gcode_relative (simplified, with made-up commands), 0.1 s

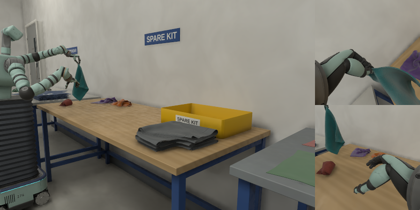R 404 -339 200, 4 64 -77, 100 2 7, 70, tips 12 -2 105, 18 81 105, 4 81 105. L 668 86 395, 35 -4 -94, -93 10 -35, 0, tips 13 -35 104, 18 -41 105, 4 -41 106. Base. Camera -340 -2166 349, 67 73 -16, 73 -68 0

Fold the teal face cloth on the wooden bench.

T2 G91 G1 X-9.5 Y-3.0 Z15.3 A-0.1 B-0.6 C1.2 S0.0
